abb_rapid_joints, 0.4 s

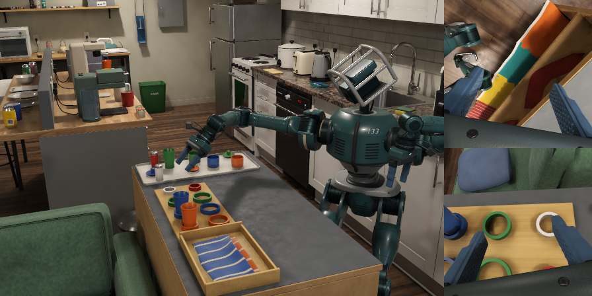R joints 129 81 -119 93 -116 67 46, 526 -575 142, 60 -39 -70, -52 -85 2, 78. L joints 130 54 -105 114 -62 90 -52, 388 204 164, 6 -11 -99, 93 -34 9, 80. Torso joints 266. Base. Camera 1986 420 811, -82 -46 -32, -48 88 -2
T_ROB_R: MoveAbsJ [128.8,80.8,-118.6,93.1,-116.3,67.2,46.4], vmax, fine, tool0;
T_ROB_R: g_MoveTo 77.9;
T_ROB_L: MoveAbsJ [129.9,54.1,-105.3,113.8,-61.7,90.1,-52.1], vmax, fine, tool0;
T_ROB_L: g_MoveTo 80.2;
Set_torso [266.4];
Set_base [0.0,0.0,0.0];

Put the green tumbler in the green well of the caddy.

T_ROB_R: MoveAbsJ [131.8,93.3,-113.4,96.9,-118.5,72.7,38.6], vmax, fine, tool0;
Set_base [0.1,0.2,0.0];
